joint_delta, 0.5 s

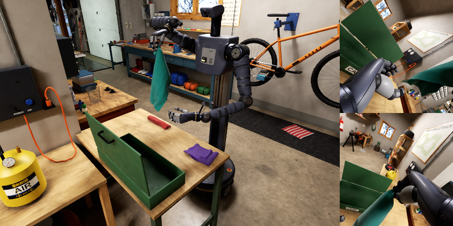R joints 129 35 -97 114 69 -81 93, 543 -80 690, 36 12 -92, 93 -17 34, 0, tips 14 42 124, 22 48 125, 2 48 126, -13 47 122, -27 49 110. L joints 6 23 -29 86 -20 22 138, 542 61 305, 21 -97 14, -98 -21 -1, 51, tips 15 -14 124, 21 -80 125, 4 -80 125, -12 -81 122, -27 -82 110. Torso joints 933. Base. Camera 1371 953 926, -59 -66 -46, -74 68 -2

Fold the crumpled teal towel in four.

R549441513433552427520500t506531484i496482492m503490494r500500500 L519376558378543641447499t500500500i500499500m500499500r500500500l500500500 B500500500
